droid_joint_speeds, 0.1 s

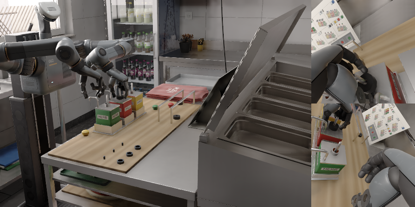R joints 82 100 -68 115 123 -61 -23, 528 -279 234, -2 -2 -100, 58 81 -3, 36, tips 17 21 124, 26 73 125, 6 73 125, -13 40 66. L joints 86 43 -76 123 58 -99 111, 507 -20 157, 0 0 -100, -96 -27 0, 27, tips 17 -16 124, 26 -76 125, 6 -43 75, -13 -40 66. Torso joints 633. Base. Camera 1389 -1451 649, -41 86 -31, 90 43 -2

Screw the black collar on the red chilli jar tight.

[0.00, 0.00, 0.00, 0.01, -0.01, 0.00, 0.01, 0.62, 0.000, 0.000, 0.000, 0.000, 0.000, 0.000, 0.000, 0.000, 0.000, 0.000, 0.000, 0.000, 0.00, 0.01, 0.00, 0.01, 0.00, 0.00, 0.00, 0.76, -0.002, -0.046, 0.000, 0.003, 0.041, 0.000, 0.000, 0.000, 0.000, 0.000, 0.000, 0.000, 0.000, 0.000, 0.000, 0.00]
